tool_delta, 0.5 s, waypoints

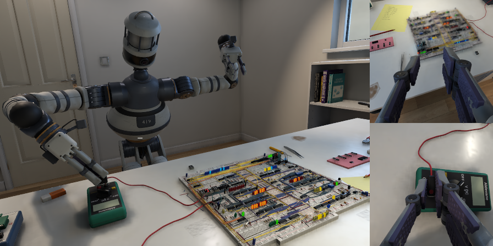R -255 273 583, 63 78 7, 40 -24 -89, 11. L 215 36 978, 8 58 -81, -99 0 -10, 35. Camera 339, -2 24 97, 100 6 0

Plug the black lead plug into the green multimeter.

R500503501508500506489 L500500500
